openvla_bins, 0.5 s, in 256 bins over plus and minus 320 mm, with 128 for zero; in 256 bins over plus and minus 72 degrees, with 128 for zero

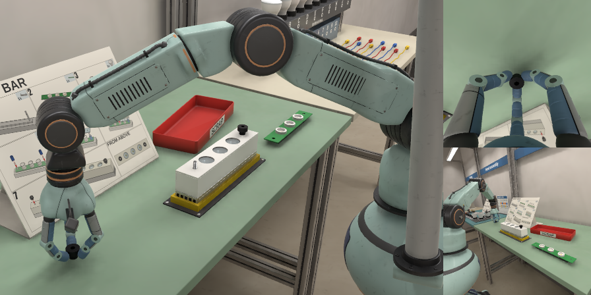R -271 186 974, -5 89 45, -98 -13 15, 19, tips 0 -18 146, 15 8 145, -16 9 145. Base. Camera 647, 5 -89 -45

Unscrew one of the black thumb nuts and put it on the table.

127 132 130 128 130 130 8 128 126 129 130 129 129 126 129 129 128 128 128
